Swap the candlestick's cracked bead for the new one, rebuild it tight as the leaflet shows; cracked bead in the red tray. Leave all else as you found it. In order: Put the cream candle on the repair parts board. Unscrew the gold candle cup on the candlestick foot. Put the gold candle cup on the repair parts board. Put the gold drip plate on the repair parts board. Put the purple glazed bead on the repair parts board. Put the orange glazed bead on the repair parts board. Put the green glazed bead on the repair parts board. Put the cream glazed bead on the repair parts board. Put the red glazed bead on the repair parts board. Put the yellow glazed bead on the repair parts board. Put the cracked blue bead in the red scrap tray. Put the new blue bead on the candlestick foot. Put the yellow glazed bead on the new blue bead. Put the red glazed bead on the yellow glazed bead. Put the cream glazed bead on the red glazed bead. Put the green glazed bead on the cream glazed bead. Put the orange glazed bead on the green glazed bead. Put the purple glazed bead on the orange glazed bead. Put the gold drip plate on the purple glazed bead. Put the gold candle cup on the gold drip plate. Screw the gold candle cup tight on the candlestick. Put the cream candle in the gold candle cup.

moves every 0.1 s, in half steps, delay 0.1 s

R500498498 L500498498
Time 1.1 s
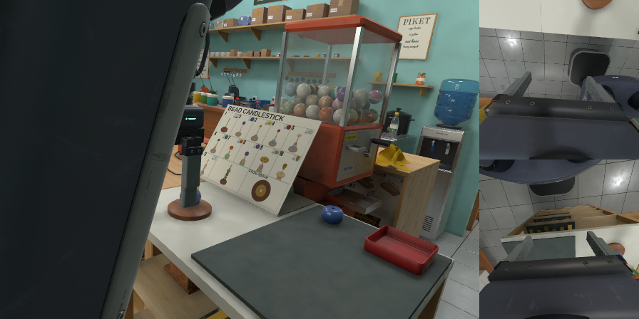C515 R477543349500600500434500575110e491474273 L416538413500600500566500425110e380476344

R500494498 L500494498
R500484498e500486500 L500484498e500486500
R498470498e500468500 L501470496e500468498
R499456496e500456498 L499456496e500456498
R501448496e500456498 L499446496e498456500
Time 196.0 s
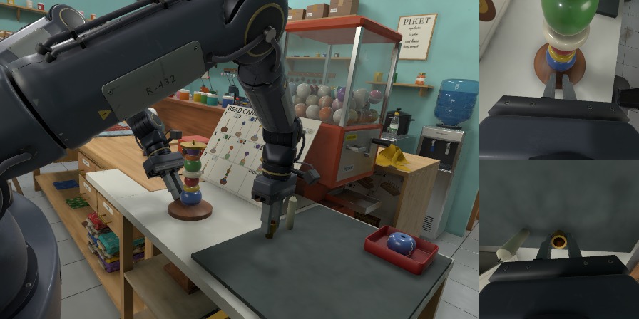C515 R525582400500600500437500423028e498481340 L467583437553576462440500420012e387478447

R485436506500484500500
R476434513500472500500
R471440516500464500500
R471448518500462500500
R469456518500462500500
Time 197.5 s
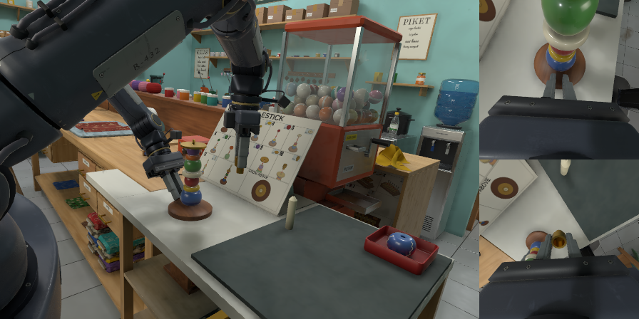C515 R504547413500600500523500403028e489469338 L467583437553576461440500420012e387478447

R469464518500462500500
R467464518500462500500
R465468519500462502500
R463468521500462500500
R460468523500462500500
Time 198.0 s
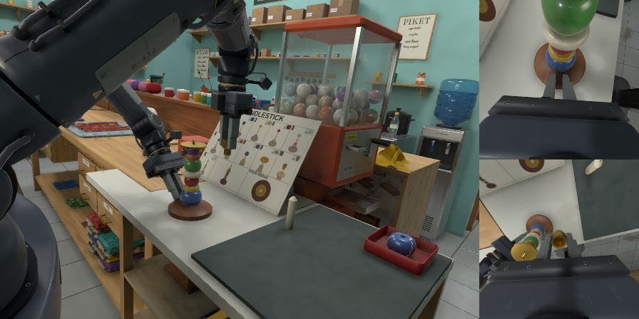C515 R496538418500600500555500417028e487469341 L467583437553576461440500420012e387478447

R454468526500462500500
R447474529500464500500
R439482534500468500500
R434488537500474500500
R441498532500484500500
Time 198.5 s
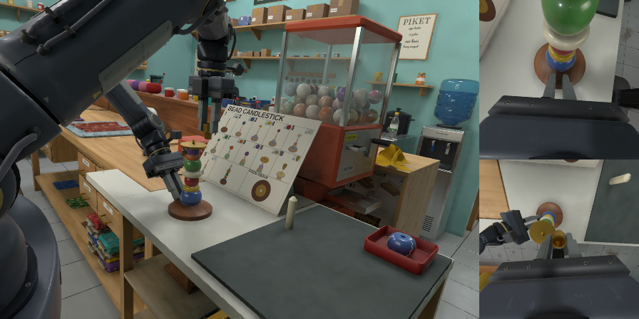C515 R482532426500600499579500439028e482469347 L467583437553576461440500420012e387478447

R456504524
R478506511
hold
hold
R500498498
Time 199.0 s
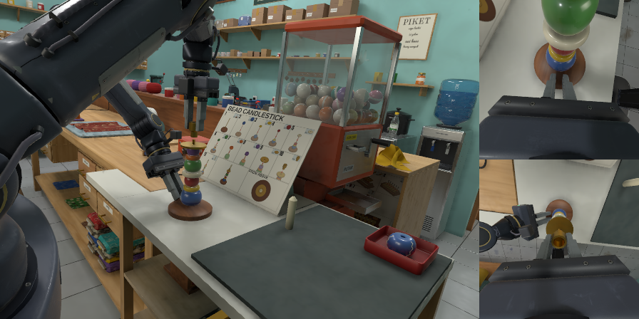C515 R474533431500600500582500442028e478471353 L467583437553576461440500420012e387478447

hold
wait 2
R501504496
R501508496
R501510496
R499510496
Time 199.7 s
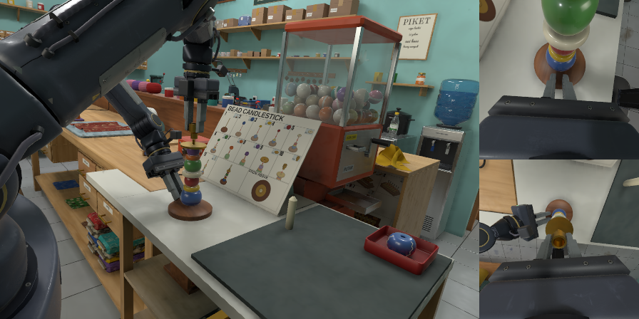C515 R474534431500600500582500442028e478471353 L467583437553576461440500420012e387478447

R499510496
R500510498
R500506498
hold
hold
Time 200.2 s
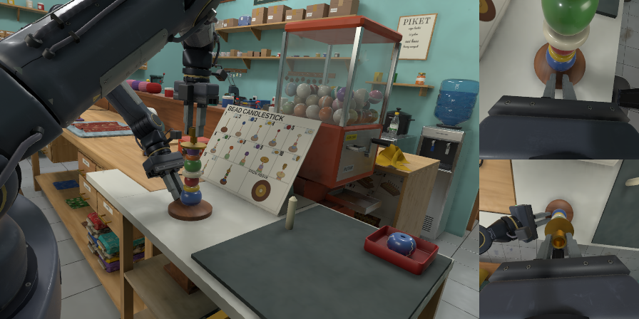C515 R474536431500600500582500442028e479471353 L467583437553576461440500420012e387478447

R500500498500544500500
R500500498500588500500
R500500498500608500500
R500500498500612500500
R500500498500610500500
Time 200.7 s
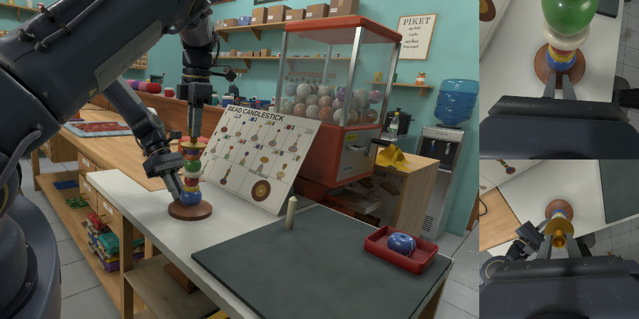C515 R474536431500600500534500406028e476470353 L467583437553576461440500420012e387478447

R501500496500610500500
R501500496500612500500
R501500496500610500500
R501500496500610500500
R501500496500612500500
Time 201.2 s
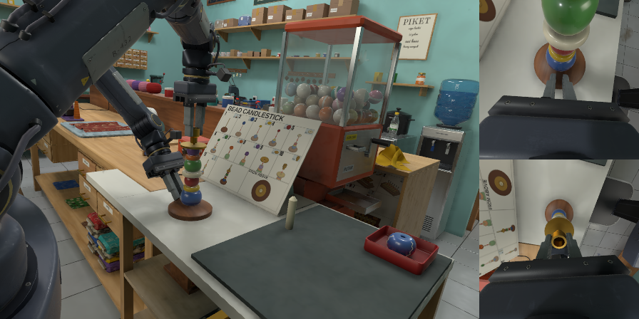C515 R474536431500600500439500421028e471466353 L467583437553576461440500420012e387478447

R501500494500612500500
R499500494500610500500
R499500494500608500500
R499500494500610500500
R499500494500612500500
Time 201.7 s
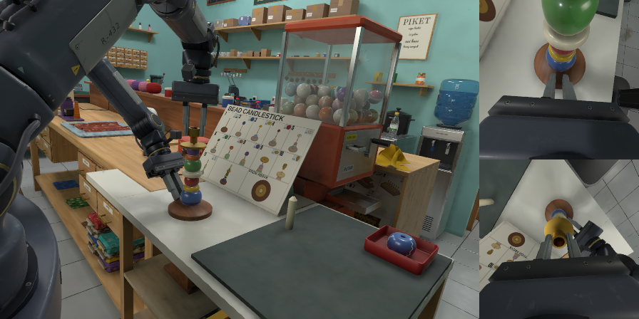C515 R474536431500600500400500509028e465464354 L467583437553576461440500420012e387478447

R499500494500612502500
R499500494500612502500
R497500493500612502500
R497500493500610502500
R497500495500608502500
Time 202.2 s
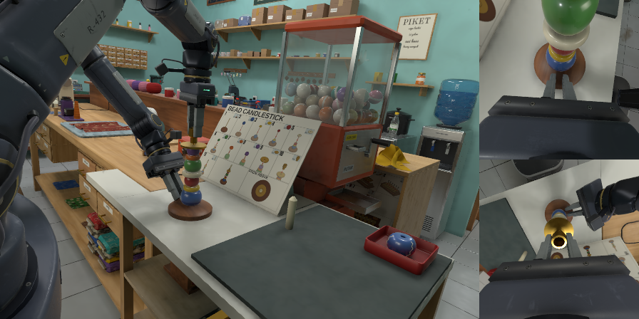C515 R475536431500600500456500590028e458462355 L467583437553576461440500420012e387478447

R497500495500610502500
R497500495500610500500
R497500495500608500500
R497500495500610500500
R497500495500608500500
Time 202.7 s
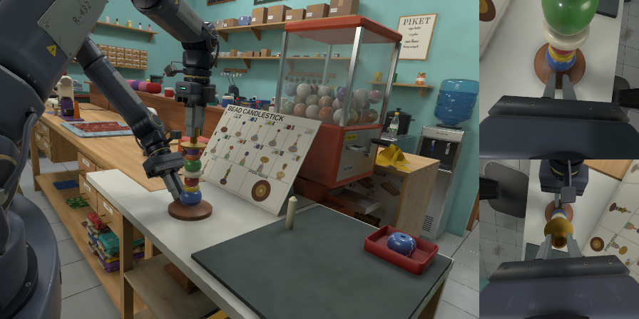C515 R475536431500600500552500585028e451462357 L467583437553576461440500420012e387478447

R496500497500602500500
R496500497500564500500
R498500498500524500500
hold
hold
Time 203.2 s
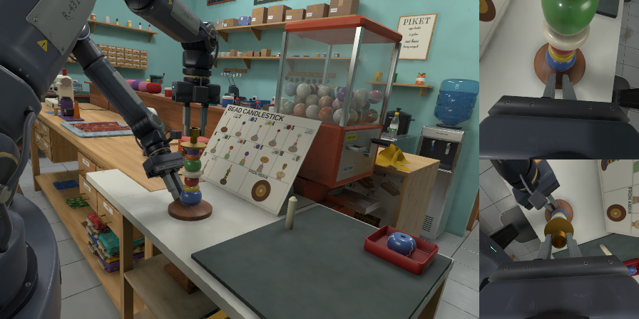C515 R475537431500600500591500542028e447462359 L467583437553576461440500420012e387478447

R498500498500500500510
R498500498500500500509
hold
hold
R500500498500492500500
R500500498500454500500
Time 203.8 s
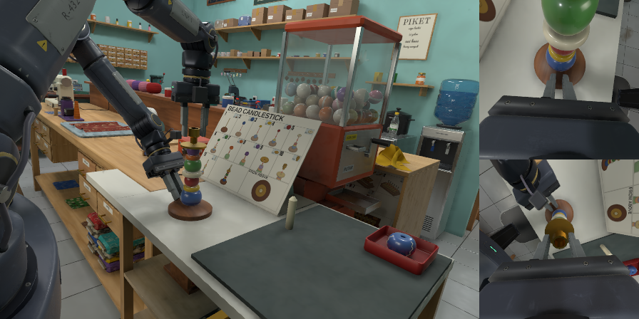C515 R474537431500600500591500542037e447462359 L467583437553576461440500420012e387478447

R501500496500414500500
R501498496502396502500
R500498498500390502500
R500498498500390500500
R500498498500390500500
